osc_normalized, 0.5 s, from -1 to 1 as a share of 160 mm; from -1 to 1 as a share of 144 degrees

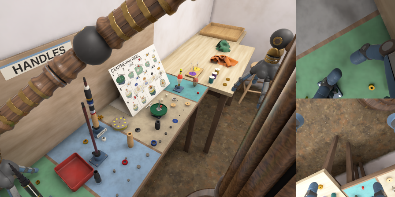R 505 7 185, 0 0 -100, 0 100 0, 195, tips 0 -110 179, 109 0 179, 0 109 179, -109 0 179. L -288 875 68, -27 4 -96, 0 100 4, 30, tips 0 25 163, 146 0 157, 0 -25 162, -142 0 161. Base. Camera -391 301 764, 74 24 -63, 31 -95 0

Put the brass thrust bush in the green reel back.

[0.000, 0.000, 0.000, 0.000, 0.000, 0.000, -1.00, 0.000, 0.000, 0.000, 0.000, 0.000, 0.000, 0.000, 0.000, 0.000, 0.000, 0.000, 0.000, 0.517, -0.111, -0.104, -0.012, -0.076, -0.015, 0.77, 0.000, -0.007, 0.005, 0.011, 0.000, -0.008, 0.000, 0.005, 0.007, -0.002, 0.000, 0.003, 0.000, 0.000, 0.000]
